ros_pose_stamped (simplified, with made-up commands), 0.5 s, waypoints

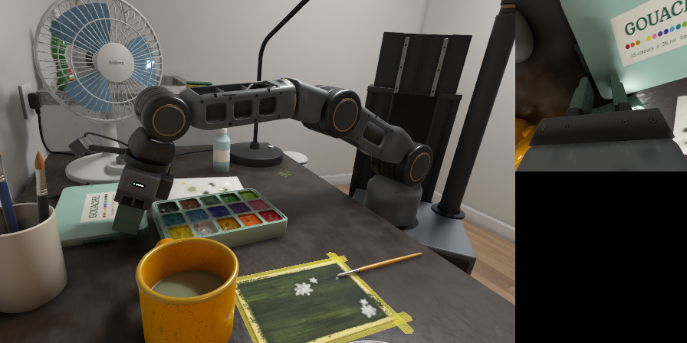R 592 -421 30, 18 -27 -95, -83 -56 0, 30. Camera 936 -62 298, -87 -34 -35, -39 92 7
pose: {position: {x: 0.5923, y: -0.4213, z: 0.0303}, orientation: {x: 0.872, y: -0.461, z: 0.145, w: 0.077}}
gripper: {position: 0.0299}

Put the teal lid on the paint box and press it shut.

pose: {position: {x: 0.5499, y: -0.4808, z: 0.0476}, orientation: {x: 0.859, y: -0.476, z: 0.165, w: 0.090}}
gripper: {position: 0.0721}
